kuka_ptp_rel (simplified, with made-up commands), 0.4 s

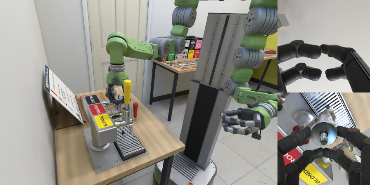R joints -5 24 55 26 131 133 5, 624 -150 243, 0 0 -100, -65 76 0, 34, tips 19 -24 146, 18 25 146, -18 4 140, -18 -6 140. L joints 40 -5 -11 126 93 -79 -152, 522 282 293, 92 -36 -16, 40 85 35, 0, tips 0 0 147, 18 -11 108, -18 -11 108, -18 11 108. Torso joints 837. Base. Camera 1010 352 605, -64 -62 -45, -71 70 4

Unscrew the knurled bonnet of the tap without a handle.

R: PTP_REL {A1 -0.68, A2 -4.68, A3 9.89, A4 -7.20, A5 1.96, A6 -3.04, A7 -47.72}
R: GRIP(18.6)
